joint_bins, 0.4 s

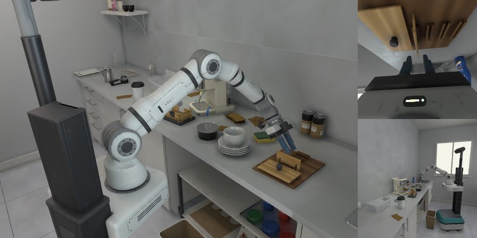R joints 27 54 78 -52 52 115, 595 -430 97, -18 -61 -77, 96 -29 1, 30. Torso joints 520. Base. Camera -544 -682 758, 74 53 -41, 56 -83 -6

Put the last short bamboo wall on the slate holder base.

128 143 125 119 120 140 70 128 128 128 128
